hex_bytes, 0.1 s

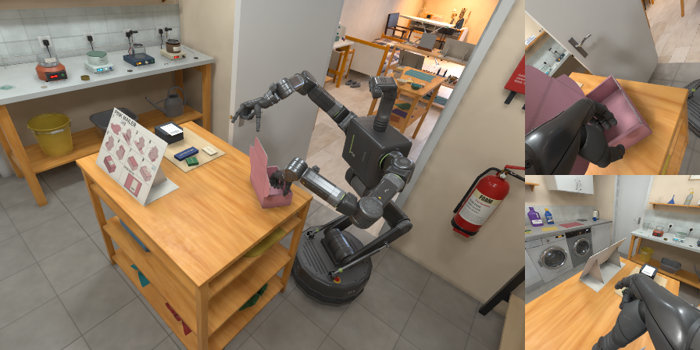R -4 613 1151, -24 84 -48, -92 -4 39, 72, tips 15 -13 123, 15 106 123, 6 44 74, -10 40 66, -22 39 59. L 188 856 1029, 0 100 0, 30 0 -96, 36, tips 15 -21 125, 21 -72 126, 4 -72 125, -12 -73 121, -27 -75 109. Base. Camera 1807, 7 60 79, 99 -11 0

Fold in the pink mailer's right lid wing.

7997FD7A781876D87F3F78008008008008008008008008008008008008008008008008008008008008009F2800800800800800800800800800800800800800800800800800800
